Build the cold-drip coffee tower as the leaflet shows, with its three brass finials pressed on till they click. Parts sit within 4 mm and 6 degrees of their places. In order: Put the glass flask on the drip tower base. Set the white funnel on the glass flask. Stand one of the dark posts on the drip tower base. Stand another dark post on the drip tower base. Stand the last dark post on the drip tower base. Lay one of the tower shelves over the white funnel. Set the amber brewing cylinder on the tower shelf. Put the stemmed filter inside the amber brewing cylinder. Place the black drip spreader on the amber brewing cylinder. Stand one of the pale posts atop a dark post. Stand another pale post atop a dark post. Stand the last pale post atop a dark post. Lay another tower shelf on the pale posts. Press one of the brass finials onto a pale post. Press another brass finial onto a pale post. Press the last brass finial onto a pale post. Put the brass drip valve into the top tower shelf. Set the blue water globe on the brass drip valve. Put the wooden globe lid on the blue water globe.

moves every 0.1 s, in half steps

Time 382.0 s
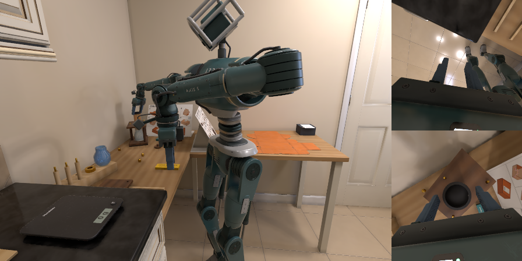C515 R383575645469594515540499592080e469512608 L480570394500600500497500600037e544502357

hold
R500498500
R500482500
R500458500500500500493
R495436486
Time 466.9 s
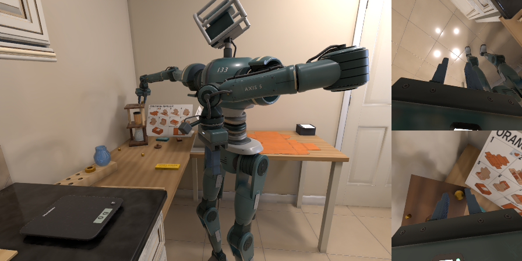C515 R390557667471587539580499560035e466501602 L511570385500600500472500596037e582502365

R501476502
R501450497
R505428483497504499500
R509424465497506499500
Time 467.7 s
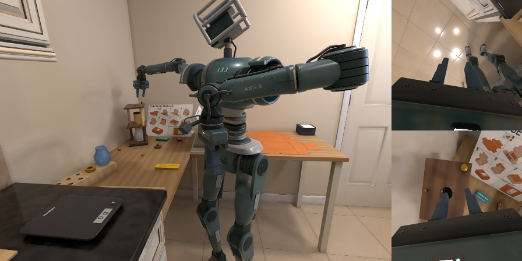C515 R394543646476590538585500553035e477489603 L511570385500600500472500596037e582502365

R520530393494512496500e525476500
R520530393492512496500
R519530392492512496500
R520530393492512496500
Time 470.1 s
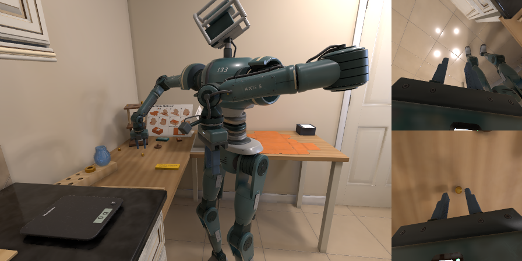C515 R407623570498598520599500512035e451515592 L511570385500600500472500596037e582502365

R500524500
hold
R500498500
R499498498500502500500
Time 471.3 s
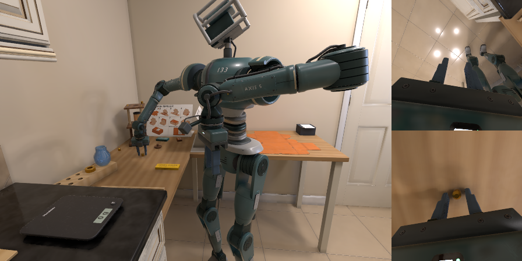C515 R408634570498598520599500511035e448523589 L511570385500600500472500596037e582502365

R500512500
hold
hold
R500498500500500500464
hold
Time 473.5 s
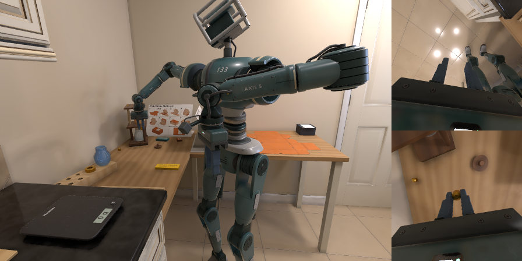C515 R404591593497598520599500512017e463494599 L511570385500600500472500596037e582501365

R493412558
R491410558
R491410558
R491410558
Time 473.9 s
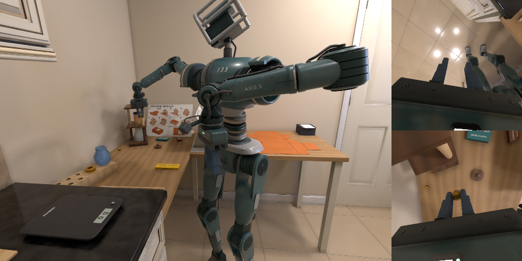C515 R402572605497598520599500512017e470486600 L511570385500600500472500596037e582502365

R491412558e525486504
R491412558e520490503
R491414558e515490501
R493426558e506492500
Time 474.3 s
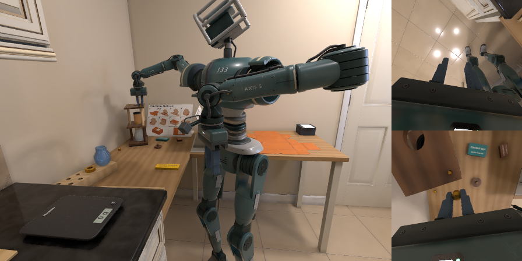C515 R400554617497598520599500511017e475483600 L511569385500600500472500596037e582502365

R493444551e499498498
R493476541e496504499
R494506525
R498514511
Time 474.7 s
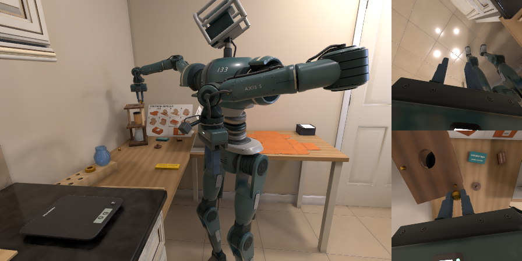C515 R399550625498598521599500511017e474483600 L511569385500600500472500596037e582502365

hold
R500500500
hold
hold
R499504503
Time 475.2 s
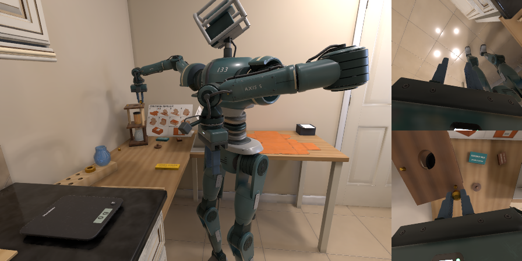C515 R399550625498598521599500511017e474484600 L511570385500600500472500596037e582502365

R498506505
R498508507
R498508507502500499500
R498508507
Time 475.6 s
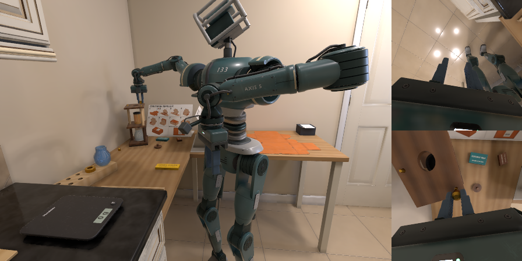C515 R399552626498598521599500512017e473485600 L511570385500600500472500596037e582502365

R498508507
R498508505
R498510505
R499510503
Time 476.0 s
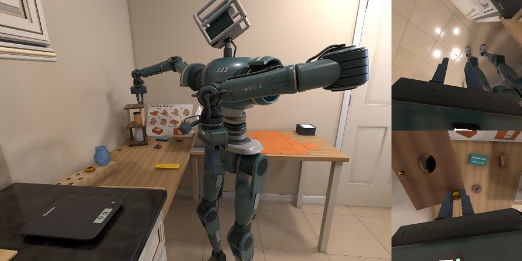C515 R398554627498598522599500511017e472486600 L511570385500600500472500596037e582502365

R500510500
R500508500
R500510500
R500510500
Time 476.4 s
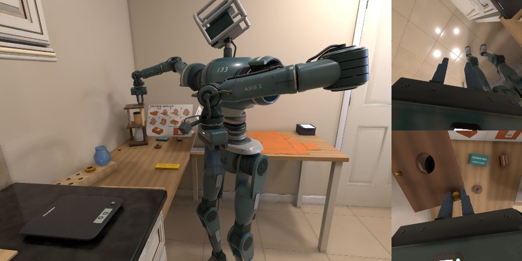C515 R398556627498598522599500511017e472486600 L511570385500600500472500596037e582502365

R500510500
R500510500
R500510500
hold
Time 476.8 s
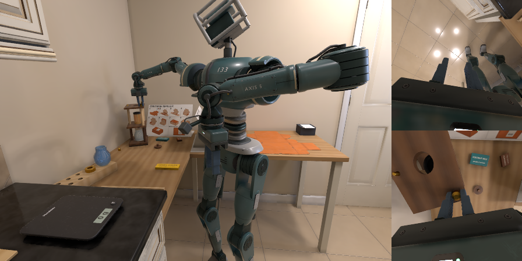C515 R398557627498598522599500511017e471486600 L511570385500600500472500596037e582502365

R498500501
hold
hold
R502502499
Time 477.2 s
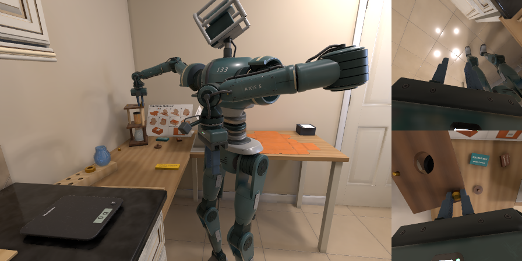C515 R398557627498598522599500511017e471487600 L511570385500600500472500596037e582502365

hold
hold
R500506500
R500510500
R500516500
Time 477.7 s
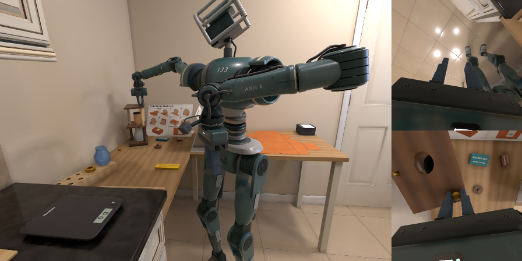C515 R398557627497598522599500511017e471486600 L511570385500600500472500596037e582502365

R500520500
R499522498
R497524499
hold
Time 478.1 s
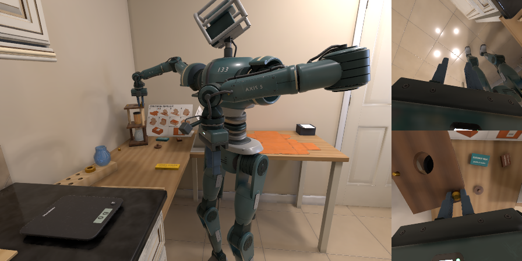C515 R399558627497597522599501511017e471486600 L511570384500600500472500596037e582502365

hold
hold
R500512500
R500502500
R498498501
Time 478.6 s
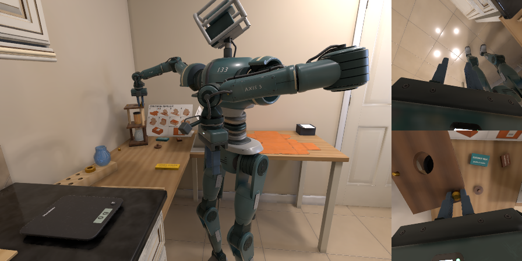C515 R398557628498598522599500511017e471486600 L511570385500600500472500596037e582502365

R499494498
hold
hold
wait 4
R500502500
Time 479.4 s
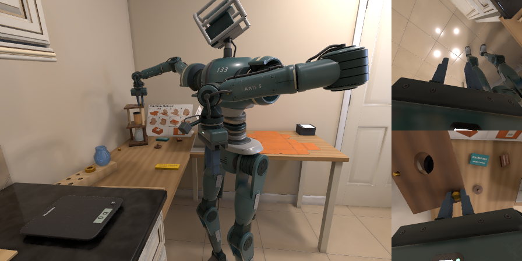C515 R398557627498598522599500511017e471486600 L511569385500600500472500596037e582502365

R500508500500498500518
hold
hold
hold
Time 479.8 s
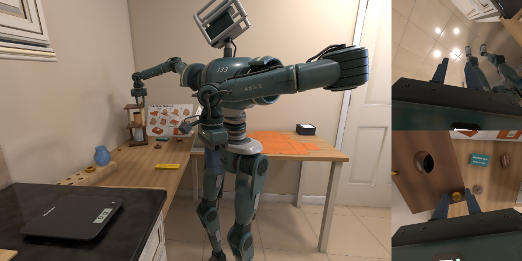C515 R398558627498598522599500512035e471486600 L511570385500600500472500596037e582502365

R500496500
R500472500
R499446498
R491436482504492501500
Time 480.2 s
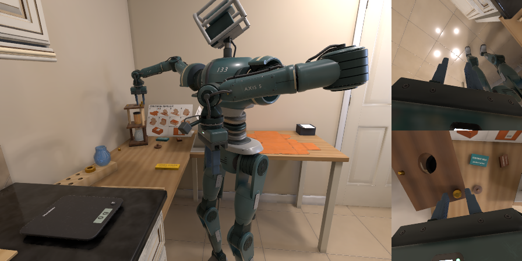C515 R398552627498598522599500512035e472485600 L511570385500600500472500596037e582502365

R482448462507480502500
R471494440511472502500
R464542428512468504500
R456574424512466504500e470526498
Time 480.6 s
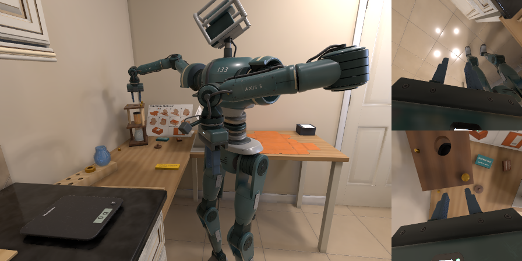C515 R393550616492596528596500530035e471482599 L511570385500600500472500596037e582502365

R451580432512466504500
R440582443513466506500
R432582456511466507500
R421582468512466509500
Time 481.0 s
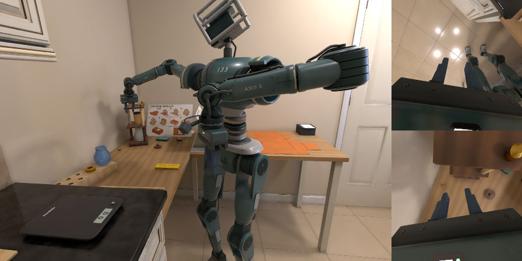C515 R381567604481593532585499552035e462492597 L511570385500600500472500596037e582502365

R417582482512466509500
R418584491510466509500
R422588496510466511500
R435596497510466511500
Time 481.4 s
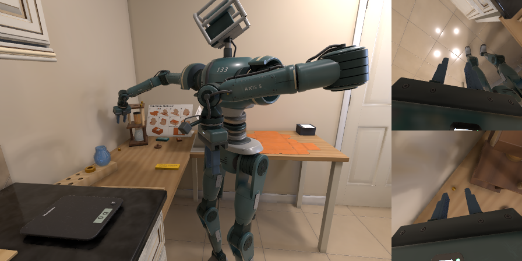C515 R364585601468589533570499571035e452509593 L511570385500600500472500596037e582502365

R449604499508466512500
R464608500509466514500
R477608500509466514500
R487602500507468513500
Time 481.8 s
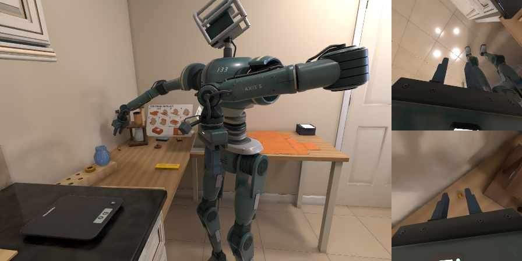C515 R356607600453584528550500586035e447524588 L511570385500600500472500596037e582502365

R492590503505474509500
R497568503502486506500
R498550501
R501526502501500502500
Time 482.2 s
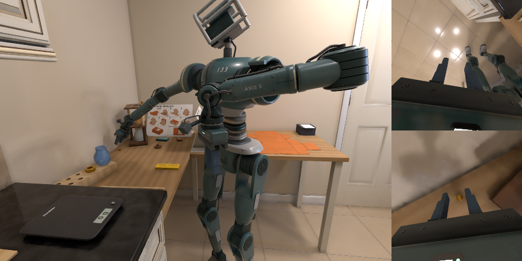C515 R355622600446581523539500592035e446534583 L511570385500600500472500596037e582502365

hold
hold
R500500500
R500502500
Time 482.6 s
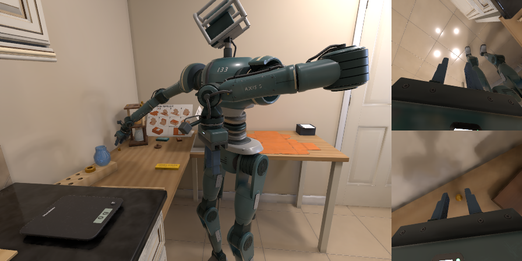C515 R356623600446581523539500592035e446535583 L511570385500600500472500596037e582502365

R502514499
R502528499
R502540499
R500542500
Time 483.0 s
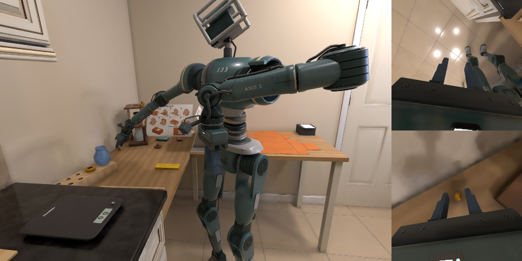C515 R356629600446581523539500592035e446540580 L511570385500600500472500596037e582502365

R500536500
R500524500
R500512500
hold
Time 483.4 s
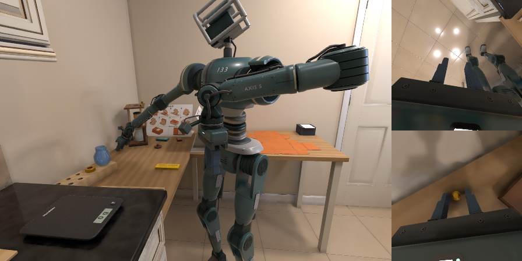C515 R356634600446581523539500592035e445545575 L511570385500600500472500596037e582502365

hold
hold
R500500500500500500464
hold
hold
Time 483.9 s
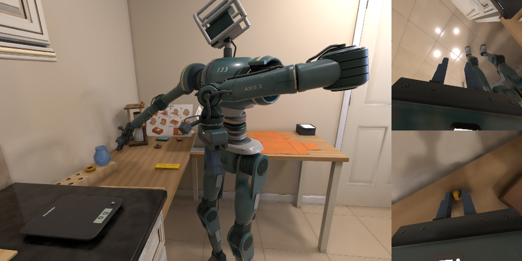C515 R356634600446581523539500592018e445545575 L511570385500600500472500596037e582502365

hold
hold
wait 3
R500478500
R501452502
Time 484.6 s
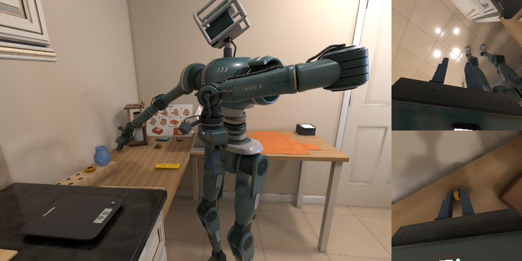C515 R356633600446581523539500592018e445544576 L511570385500600500472500596037e582502365

R501424504500504500500
R503408501499508498500
R501396502499512498500
R501392502500516500500
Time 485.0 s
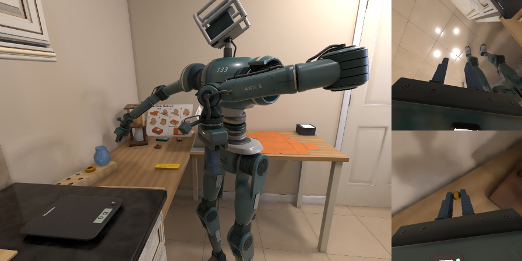C515 R356615601448581526544500590018e447528586 L511570385500600500472500596037e582502365

R503390501500516500500
R503392501500516500500
R501392502500514500500
R501396502499514498500
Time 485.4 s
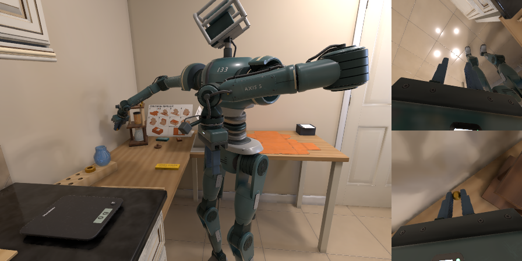C515 R356592601451581532554500584018e450514592 L511570385500600500472500596037e582502365

R501394504499516498500
R504394505500516500500
R508394516500516500500
R510398528500516500500e521470512
